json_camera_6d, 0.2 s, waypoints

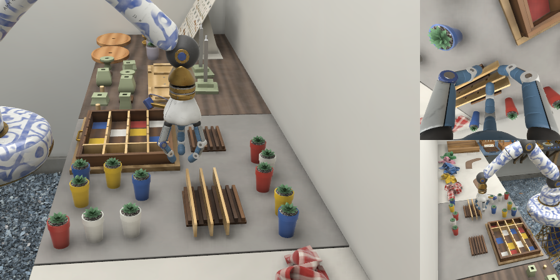R -68 34 1177, -3 90 43, 82 -22 53, 34, tips 0 -25 146, 22 12 147, -22 12 147. Base. Camera 639, 2 -90 -44
{"arm": {"position": [-0.068, 0.034, 1.177], "rotation": [-0.578, -0.366, 0.729, 0.815, -0.225, 0.534], "gripper": 0.034, "thumb": [0.000, -0.025, 0.146], "index": [0.022, 0.012, 0.147], "middle": [-0.022, 0.012, 0.147]}, "base": [0.000, 0.000, 0.000]}

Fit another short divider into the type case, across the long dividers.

{"arm": {"position": [-0.024, 0.055, 1.143], "rotation": [-0.796, -0.281, 0.535, 0.604, -0.332, 0.724], "gripper": 0.034, "thumb": [0.000, -0.025, 0.146], "index": [0.022, 0.013, 0.147], "middle": [-0.022, 0.013, 0.146]}, "base": [0.000, 0.000, 0.000]}
